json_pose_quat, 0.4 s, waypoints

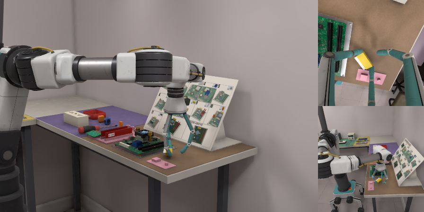R 510 -357 26, 0 0 -100, -31 -95 0, 50, tips 0 -33 199, 22 13 198, -29 20 199. Base. Camera -540 -1380 510, 67 71 -21, 73 -69 0
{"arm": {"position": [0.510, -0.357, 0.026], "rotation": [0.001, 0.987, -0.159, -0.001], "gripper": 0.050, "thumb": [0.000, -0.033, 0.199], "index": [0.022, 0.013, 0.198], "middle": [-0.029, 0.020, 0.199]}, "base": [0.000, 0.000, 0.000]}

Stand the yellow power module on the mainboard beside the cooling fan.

{"arm": {"position": [0.527, -0.328, 0.088], "rotation": [0.000, 0.993, -0.096, 0.069], "gripper": 0.035, "thumb": [0.000, -0.027, 0.198], "index": [0.022, 0.013, 0.197], "middle": [-0.022, 0.011, 0.197]}}
